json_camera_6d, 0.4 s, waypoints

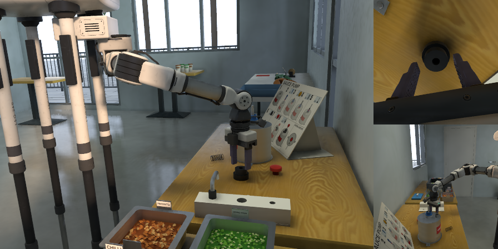R 187 134 1116, 6 97 25, 55 17 -82, 58. Base. Camera 467, -5 -97 -25
{"arm": {"position": [0.187, 0.134, 1.116], "rotation": [0.835, -0.184, 0.519, 0.547, 0.175, -0.819], "gripper": 0.058}, "base": [0.000, 0.000, 0.000]}

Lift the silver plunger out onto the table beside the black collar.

{"arm": {"position": [0.181, 0.029, 1.163], "rotation": [0.864, -0.476, 0.165, 0.298, 0.219, -0.929], "gripper": 0.058}, "base": [0.000, 0.000, 0.000]}
